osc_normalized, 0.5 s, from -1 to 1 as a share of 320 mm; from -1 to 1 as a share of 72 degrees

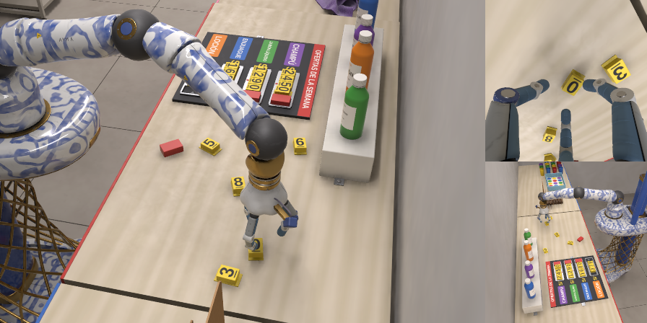R 666 -134 59, -1 1 -100, -97 -24 1, 61, tips 0 -39 147, 33 19 147, -33 19 146. Base. Camera 791 -866 945, -16 71 -68, 98 22 0

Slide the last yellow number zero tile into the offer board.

[0.002, -0.008, -0.037, 0.000, 0.000, -0.013, 0.15, 0.000, 0.000, 0.000, 0.000, 0.000, 0.000, 0.000, 0.000, 0.000, 0.000, 0.000, 0.000]
